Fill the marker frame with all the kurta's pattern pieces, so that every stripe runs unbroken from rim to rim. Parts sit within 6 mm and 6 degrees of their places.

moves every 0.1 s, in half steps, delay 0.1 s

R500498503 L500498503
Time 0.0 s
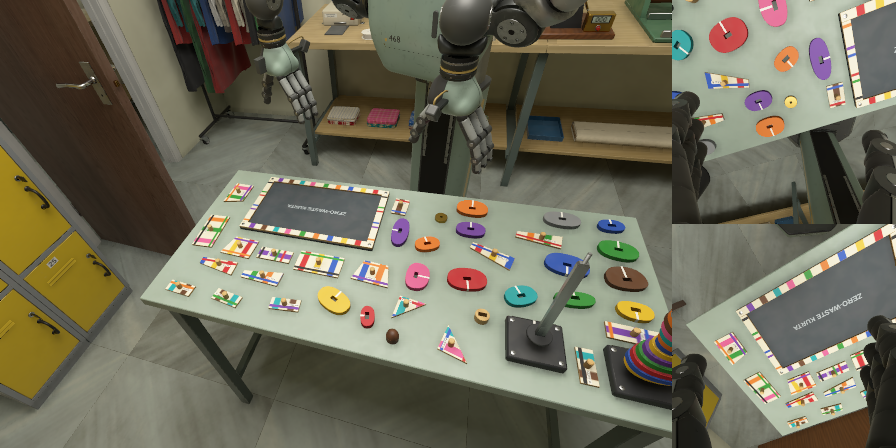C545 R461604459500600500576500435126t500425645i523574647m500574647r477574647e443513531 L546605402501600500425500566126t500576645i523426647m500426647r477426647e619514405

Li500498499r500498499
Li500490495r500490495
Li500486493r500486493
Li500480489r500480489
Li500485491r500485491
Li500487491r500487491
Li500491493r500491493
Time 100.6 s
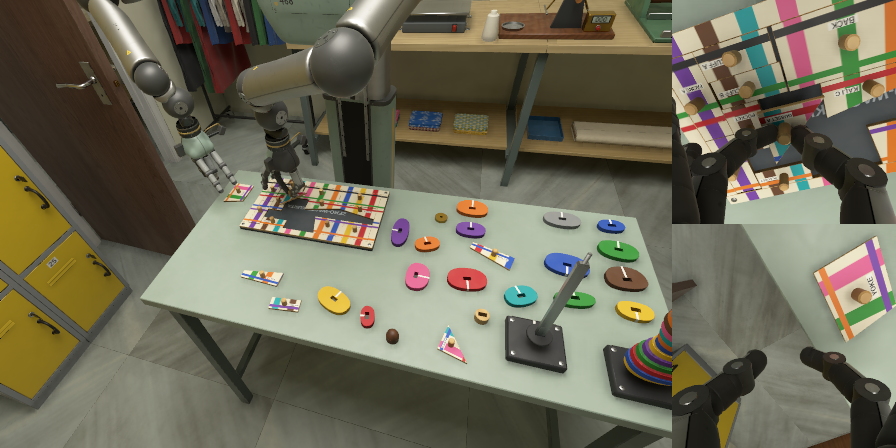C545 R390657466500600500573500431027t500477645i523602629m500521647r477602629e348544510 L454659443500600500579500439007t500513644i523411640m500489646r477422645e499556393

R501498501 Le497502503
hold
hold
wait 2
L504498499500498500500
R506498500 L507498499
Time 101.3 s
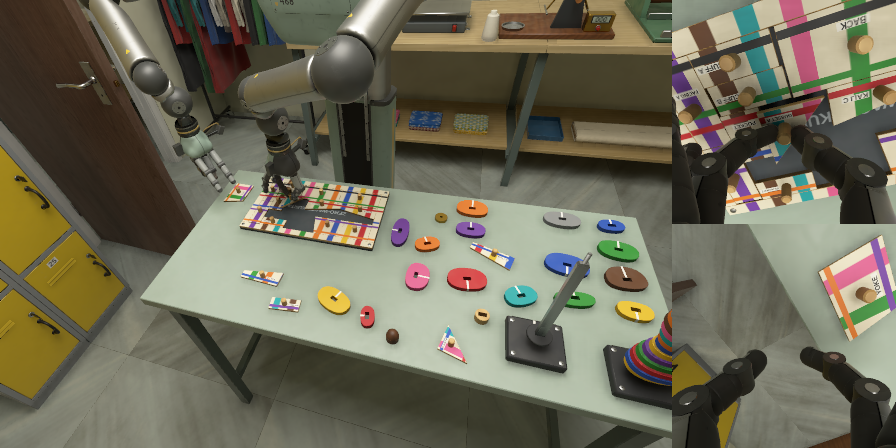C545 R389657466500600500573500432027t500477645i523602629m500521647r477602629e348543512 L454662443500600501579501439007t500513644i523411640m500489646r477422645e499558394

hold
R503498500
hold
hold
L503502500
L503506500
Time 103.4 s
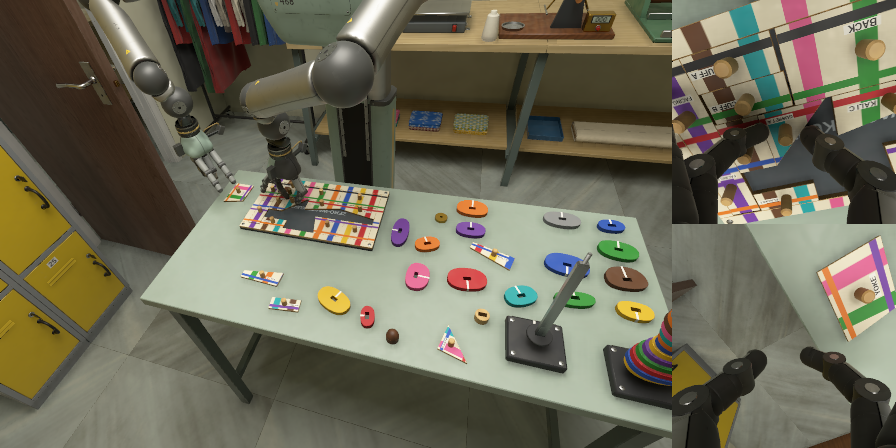C545 R390657466500600500573500432027t500477645i523602629m500521647r477602629e348543512 L454665444500600501580500440026t500523645i523405636m500479647r477407636e499561395

R507498499 L501472499i500496496r500493495
R514498498 L502464487500494500500
R520500495 L505468466500484500500i500495496
R526500493 L505480437500472500500r500498498
R530500492 L506490404500458500500e548480470
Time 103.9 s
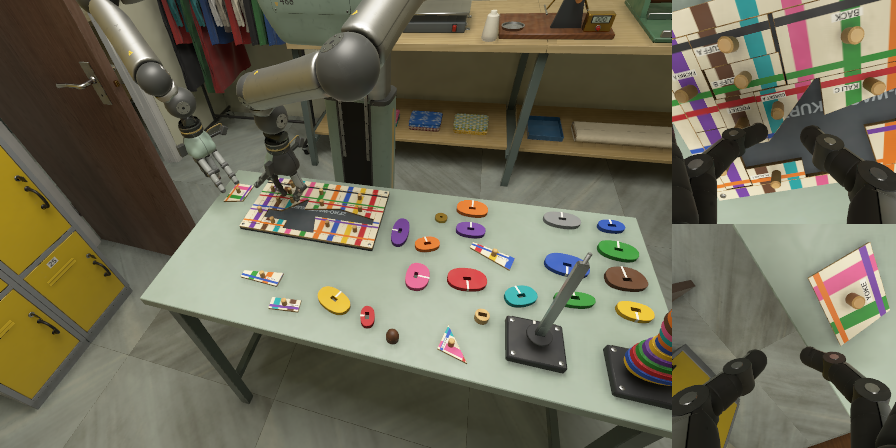C545 R393657465500600499573500431027t500477645i523602629m500521647r477602629e348544509 L454658438500600501585501447026t500523645i523404635m500479647r477399631e501557392

R532500493e506502462 L505498383500450500500i500496496
R532500493e506502462 L506498374500446500500i500496496
R530500492 L506498374500446500500
R532502493 L506500371499444501500i500497498
R532502493 L507500376499444501500
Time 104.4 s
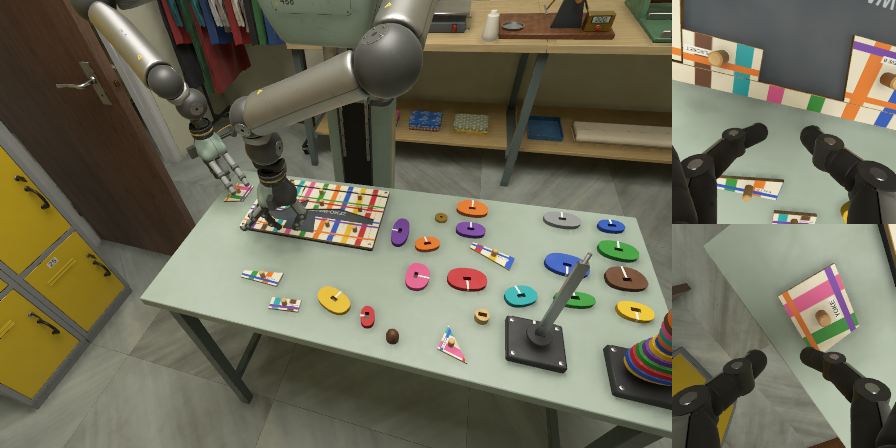C545 R401658463500600500573500431027t500477645i523602629m500521647r477602629e349546500 L455658406500600501600500492026t500523645i523401633m500479647r477399631e516553385

R530500492 L507498376500444500500i500496496
R530500492 L506498377500448500500
R530500492 L507500381499450501500i500498498e494498500
R527500494 L506500398499454501500e483498502
R521500497 L505498418497462500500
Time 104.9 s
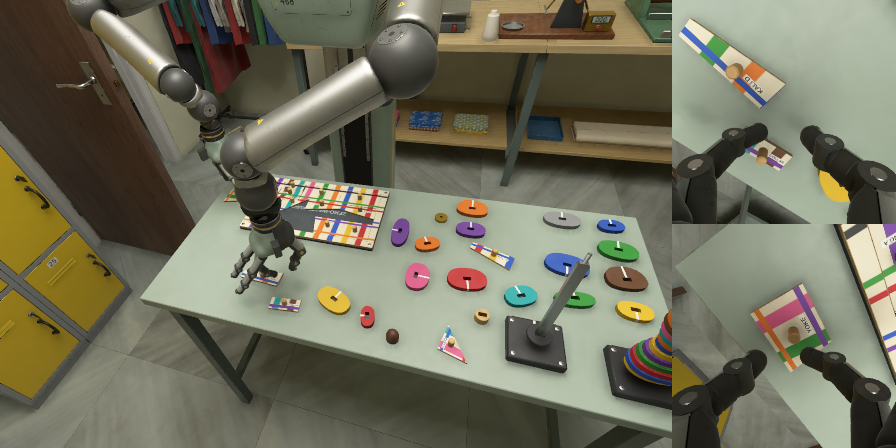C545 R408659460500600500573500431027t500477645i523602629m500521647r477602629e352548492 L456659372500600501591500541026t500523645i523397629m500479647r477399631e521553384

R516500497 L503500441497474500500
R510502499 L503510465500484500500
R506502500 L502512485500492500500
L502506496
L503500500
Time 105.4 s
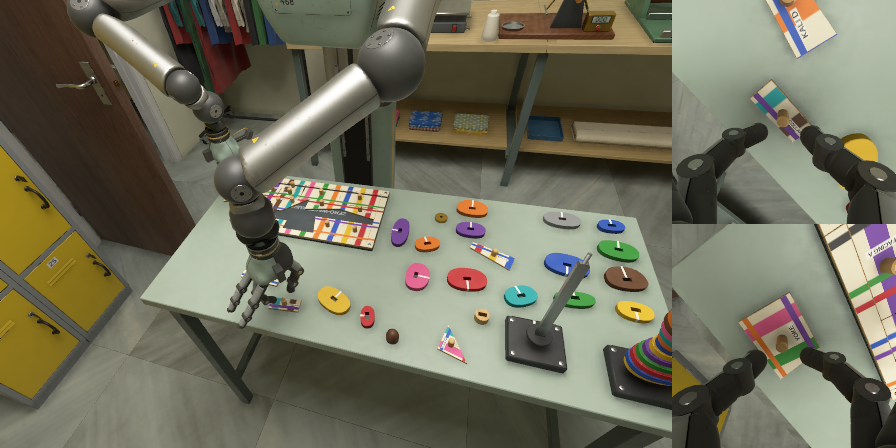C545 R411659460500600500573500431027t500477645i523602629m500521647r477602629e353550488 L456660360500600501582499558026t500523645i523397629m500479647r477399631e517554385

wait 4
L501498504
hold
hold
hold
R500512500t500503500m500496500 L501512501t500496500m500504500r500498498
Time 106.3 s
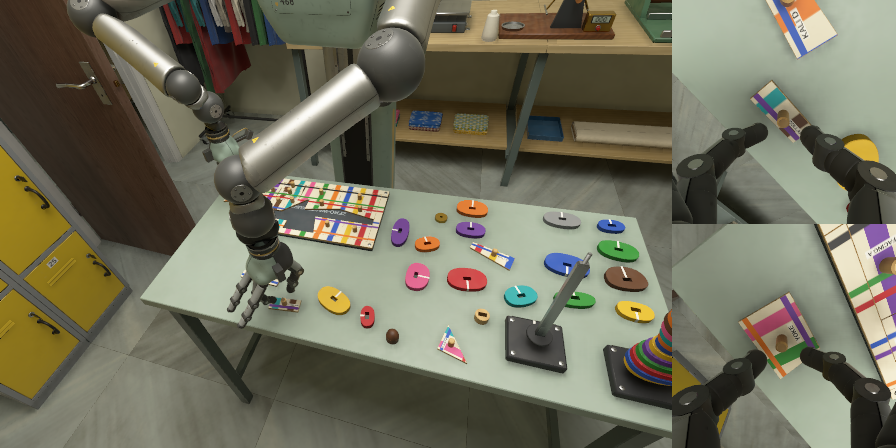C545 R411659460500600500573499431027t500477645i523602629m500521647r477602629e353550488 L456661360500600500582500557026t500523645i523397629m500479647r477399631e517554385

R499526501t500505500m500494500 L500526503t500495500m500505500
R499528501 L500528503t500495500m500505500
R500522500t500505500m500494500 L500520500t500495500m500505500
R503512500t500505500m500494500 L501512501t500495500m500505500
R504504502m500494499 Lt500495500m500505500
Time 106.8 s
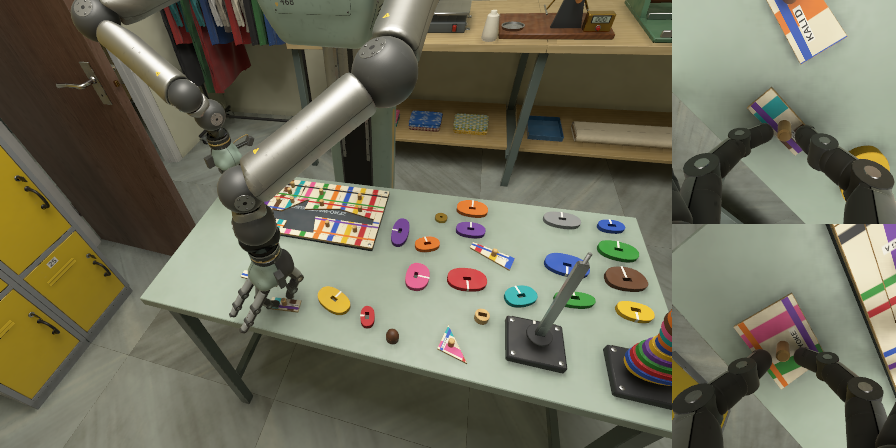C545 R411665459500600500573500431016t500481645i523602629m500515647r477602629e354553488 L456666360500600501582499557016t500518645i523397629m500484647r477400631e514558387

Rt500505500m500494499 L504498502t500495500m500505500
Rt500501500m500498499 Lt500495500m500506500
Rt500503499i500499501m500494498r500499501 Lt500498499i500501501m500505498r500498498
Rt500506497i500495505m500489495r500495505 Lt500495497i500505504m500510495r500501500
Rt500508496i500494505m500486494r500494505 Lt500492496i500506505m500514493r500504503
